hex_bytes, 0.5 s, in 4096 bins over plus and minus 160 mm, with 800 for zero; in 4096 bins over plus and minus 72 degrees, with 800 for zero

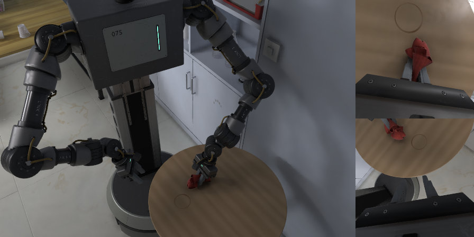R -190 1076 747, 48 88 -3, -5 0 -100, 41. L 56 1177 784, -30 94 -18, -52 0 85, 13. Base. Camera 1818, -2 70 71, 100 3 0

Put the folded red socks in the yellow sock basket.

800800800800800800A1B93B7F941A800800800FFF8008007FF
